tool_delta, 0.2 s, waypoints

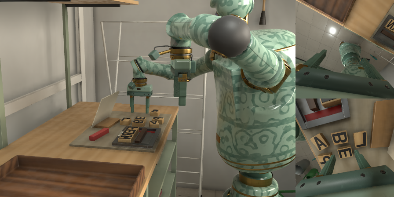R -35 422 1591, 0 100 1, -98 0 19, 59. L 99 241 1068, 0 100 0, -5 0 100, 110. Camera 494, 0 22 97, 100 0 0

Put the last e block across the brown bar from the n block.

R494502505500500500500 L500500500
